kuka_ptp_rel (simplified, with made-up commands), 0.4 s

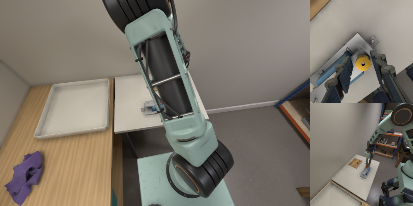R joints -29 39 -46 122 47 39 160, 425 -62 86, -1 1 -100, -49 -87 0, 38. Torso joints 409. Base. Camera -10 122 713, 55 -10 -83, -19 -98 0

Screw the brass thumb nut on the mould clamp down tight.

PTP_REL {A1 4.25, A2 -3.05, A3 5.22, A4 0.33, A5 -5.85, A6 -2.18, A7 -20.37}
